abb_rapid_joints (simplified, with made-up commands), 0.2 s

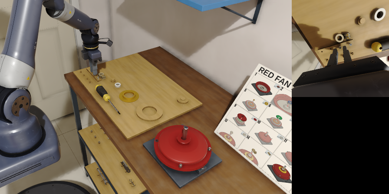R joints -32 41 86 0 53 33, 457 246 47, -1 0 -100, -3 -100 0, 19. Torso joints 498. Base. Camera 52 -738 715, 46 63 -62, 82 -57 3
MoveAbsJ [-31.6,41.1,85.9,0.2,53.2,33.0], v10, fine, tool0;
g_MoveTo 18.8;
Set_torso [498.3];
Set_base [0.0,0.0,0.0];

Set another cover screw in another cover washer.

MoveAbsJ [-31.6,42.1,86.4,0.2,51.7,33.0], v60, fine, tool0;
Set_base [0.0,-0.2,0.0];
